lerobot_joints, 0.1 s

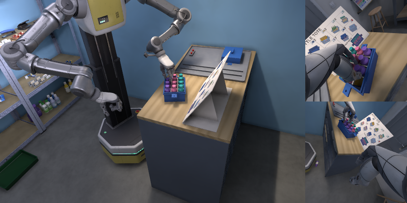R joints 35 72 -55 108 94 -43 -40, 550 -327 980, 0 0 -100, 34 94 0, 31, tips 13 18 134, 16 83 135, 7 47 80, -11 44 71. L joints 38 46 -87 123 -1 -80 97, 484 126 930, 3 0 -100, -100 3 -3, 16, tips 15 -29 134, 17 -74 136, 7 -47 71, -11 -45 62. Torso joints 910. Base. Camera 1369 -678 1700, -63 47 -62, 66 75 -11
{"right_j1.pos": 34.9, "right_j2.pos": 71.6, "right_j3.pos": -54.9, "right_j4.pos": 108.1, "right_j5.pos": 94.3, "right_j6.pos": -43.4, "right_j7.pos": -39.7, "right_grip.pos": 30, "right_thumb_x.pos": 13.2, "right_thumb_y.pos": 18.0, "right_thumb_z.pos": 134.1, "right_index_x.pos": 16.4, "right_index_y.pos": 83.4, "right_index_z.pos": 135.0, "right_middle_x.pos": 6.9, "right_middle_y.pos": 47.1, "right_middle_z.pos": 79.9, "right_ring_x.pos": -10.8, "right_ring_y.pos": 43.5, "right_ring_z.pos": 71.0, "left_j1.pos": 37.8, "left_j2.pos": 46.4, "left_j3.pos": -87.1, "left_j4.pos": 123.1, "left_j5.pos": -0.7, "left_j6.pos": -79.8, "left_j7.pos": 97.1, "left_grip.pos": 15, "left_thumb_x.pos": 15.0, "left_thumb_y.pos": -28.6, "left_thumb_z.pos": 133.9, "left_index_x.pos": 17.4, "left_index_y.pos": -73.8, "left_index_z.pos": 135.6, "left_middle_x.pos": 6.8, "left_middle_y.pos": -47.5, "left_middle_z.pos": 70.6, "left_ring_x.pos": -11.1, "left_ring_y.pos": -45.3, "left_ring_z.pos": 62.4, "t1.pos": 909.7, "forward.pos": 0.0, "left.pos": 0.0, "turn_left.pos": 0.0}

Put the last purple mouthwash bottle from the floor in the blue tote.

{"right_j1.pos": 35.0, "right_j2.pos": 71.8, "right_j3.pos": -54.8, "right_j4.pos": 108.3, "right_j5.pos": 94.4, "right_j6.pos": -43.4, "right_j7.pos": -39.6, "right_grip.pos": 30, "right_thumb_x.pos": 13.0, "right_thumb_y.pos": 17.9, "right_thumb_z.pos": 134.1, "right_index_x.pos": 16.5, "right_index_y.pos": 83.4, "right_index_z.pos": 135.0, "right_middle_x.pos": 6.9, "right_middle_y.pos": 47.2, "right_middle_z.pos": 79.6, "right_ring_x.pos": -10.8, "right_ring_y.pos": 43.9, "right_ring_z.pos": 70.8, "left_j1.pos": 39.8, "left_j2.pos": 47.7, "left_j3.pos": -86.6, "left_j4.pos": 127.1, "left_j5.pos": 1.7, "left_j6.pos": -82.6, "left_j7.pos": 96.9, "left_grip.pos": 15, "left_thumb_x.pos": 14.6, "left_thumb_y.pos": -28.1, "left_thumb_z.pos": 133.8, "left_index_x.pos": 16.4, "left_index_y.pos": -73.0, "left_index_z.pos": 135.7, "left_middle_x.pos": 6.8, "left_middle_y.pos": -46.5, "left_middle_z.pos": 78.6, "left_ring_x.pos": -11.1, "left_ring_y.pos": -43.3, "left_ring_z.pos": 69.4, "t1.pos": 907.8, "forward.pos": -0.1, "left.pos": 0.0, "turn_left.pos": 0.0}
